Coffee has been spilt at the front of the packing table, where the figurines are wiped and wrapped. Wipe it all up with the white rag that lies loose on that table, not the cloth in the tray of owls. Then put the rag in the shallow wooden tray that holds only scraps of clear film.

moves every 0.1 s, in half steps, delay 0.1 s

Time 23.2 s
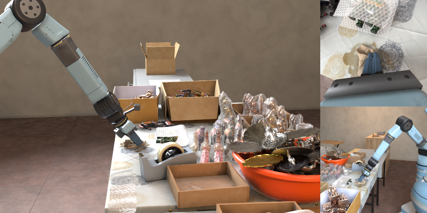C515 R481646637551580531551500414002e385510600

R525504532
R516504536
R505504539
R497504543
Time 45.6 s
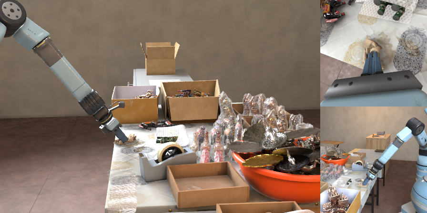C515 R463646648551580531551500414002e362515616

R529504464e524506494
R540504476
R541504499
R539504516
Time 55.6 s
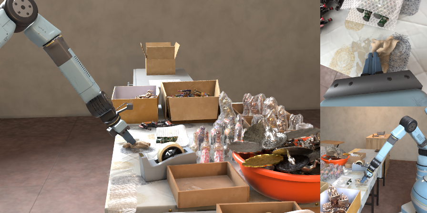C515 R472646640551580530551499414002e376511606

R508438515
R511418518
R513404522
R514400526
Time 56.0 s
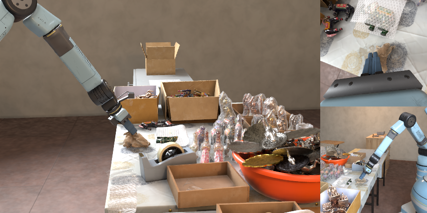C515 R474633644551580530551500414002e379502596

R519412533
R525430541
R526460547
R524488545
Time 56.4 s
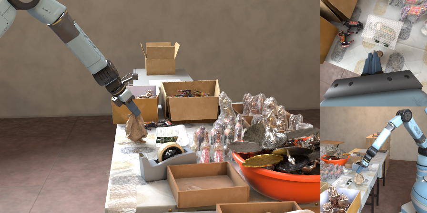C515 R479616651551580530551500414002e389494577

R508518531
R492534509
R478544494
R471550485
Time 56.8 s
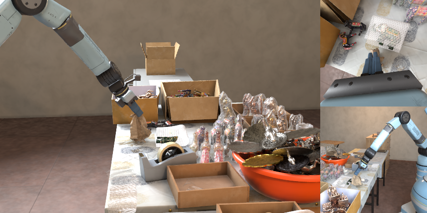C515 R479621656551581530551500414002e392498580

R466552481
R466552478
R467550477
R467550479
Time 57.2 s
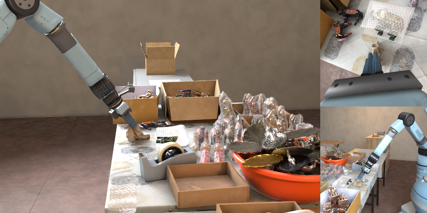C515 R473632652551581531551500414002e382501593

R467552479
R469550481
R473542482
R479532484
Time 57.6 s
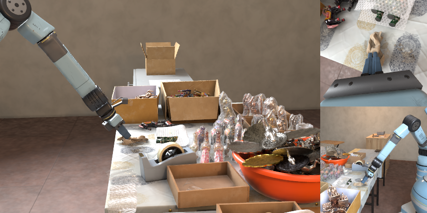C515 R466643648551581531551500414002e370509608

R486518488
R492506493
R494504492
R494504492
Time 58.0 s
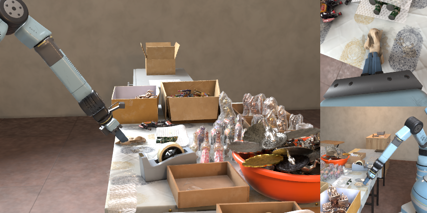C515 R464646646551580531551500414002e365512613

R494504492
R495504493
R497504492
R497504492
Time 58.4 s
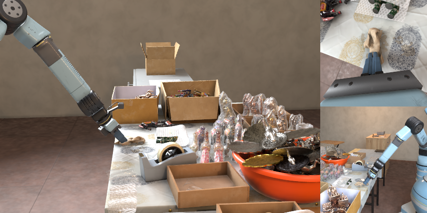C515 R463646645551580531551500414002e364512614

R498504490
R498504490
R499504489
R499504489
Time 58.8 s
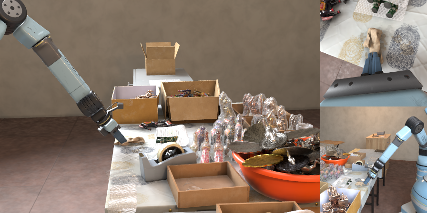C515 R462646643551580531551500414002e364512614

R501504490
R501504490
R502504489
R504504490
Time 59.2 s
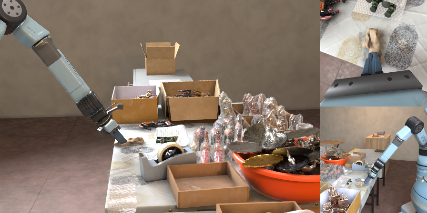C515 R463646642551580531551500414002e364512614

R505504491
R505504491
R505504491
R505504491
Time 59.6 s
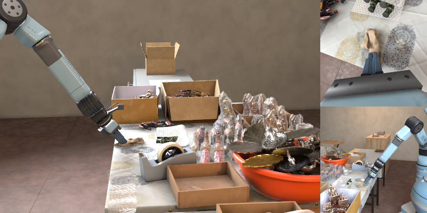C515 R463646641551580531551500414002e365512613

R505504491
R505504491
R505504491
R505504491
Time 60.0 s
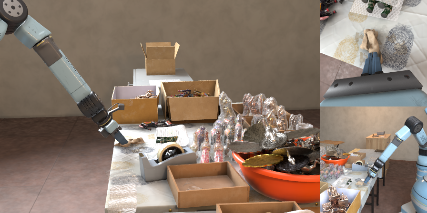C515 R464646639551580531551500414002e365512613

R505504491
R505504491
hold
hold
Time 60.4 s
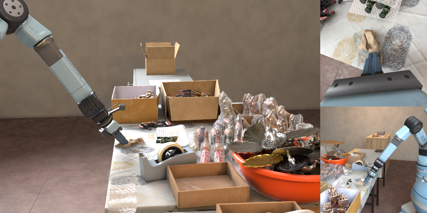C515 R465646638551580531551500414002e366512613

R503504497
hold
hold
R504504493
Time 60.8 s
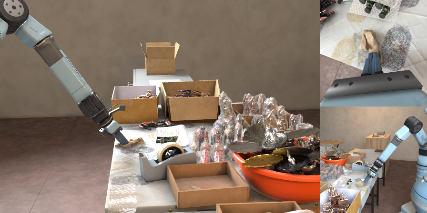C515 R465646638551580531551500414002e366512612

R508504488
R511504488
R511504488
R511504488
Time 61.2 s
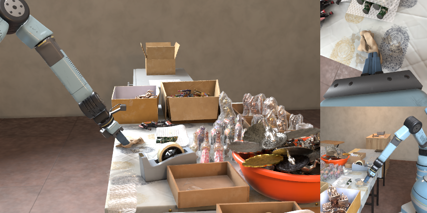C515 R466646637551580531551500414002e367512612

R511504488
R511504488
R511504488
R511504488
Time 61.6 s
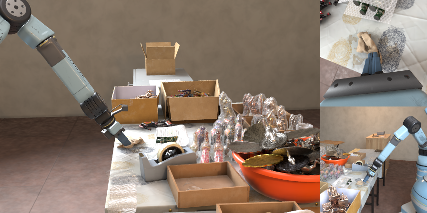C515 R468646635551580531551500414002e369512611

R511504488
R511504488
R511504488
R511504488
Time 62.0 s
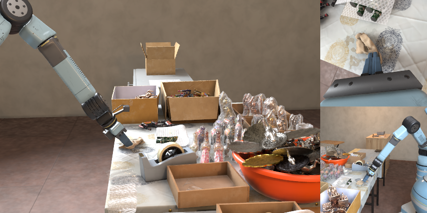C515 R470646633551580531551500414002e371512610

R511504488
R511504488
R511504488
R511504488
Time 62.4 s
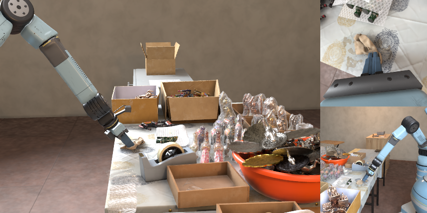C515 R471646631551580531551500414002e372512609

R512504486
R512504486
R511504488
R511504488
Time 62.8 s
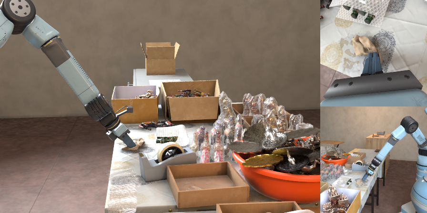C515 R473646629551580531551500414002e374512608

R511504488
R511504488
R511504488
R512504486
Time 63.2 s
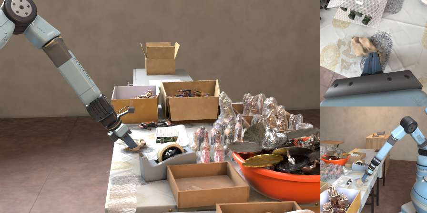C515 R475646627551580531551500414002e376512608

R511504488
R511504488
R511504488
R512504486
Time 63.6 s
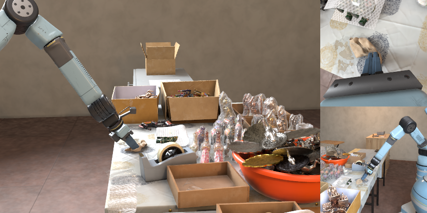C515 R477646625551580531551500414002e377512607

R511504488
R509504487
R510504485
R512504486
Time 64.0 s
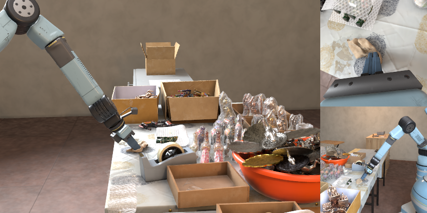C515 R478646623551580531552500414002e379512606

R512504486
R511504488
R511504488
R511504488
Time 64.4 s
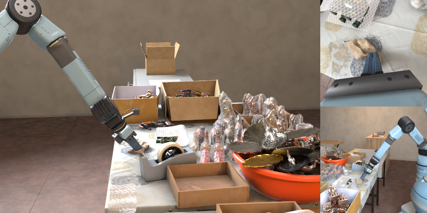C515 R480646621551580531551500414002e381512605

R512504486
R510504485
R509504487
R511504488
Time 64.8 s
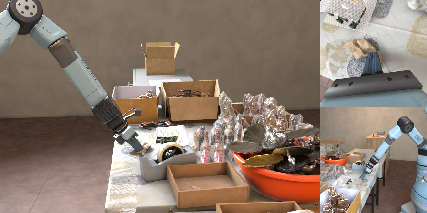C515 R482646618551580531552500414002e382512603

R511504488
R512504486
R511504488
R508504491
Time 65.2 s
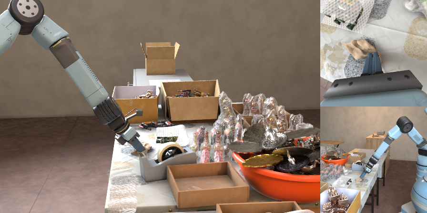C515 R483646616551580531552500414002e384512602

hold
hold
hold
R502488501
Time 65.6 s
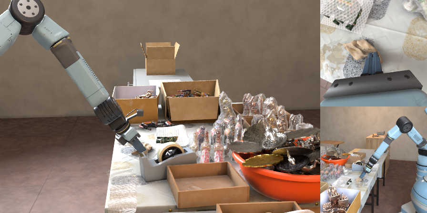C515 R484646616551580531551500414002e385512602

R500468506
R498438517
R495416527
R495402533e488424426
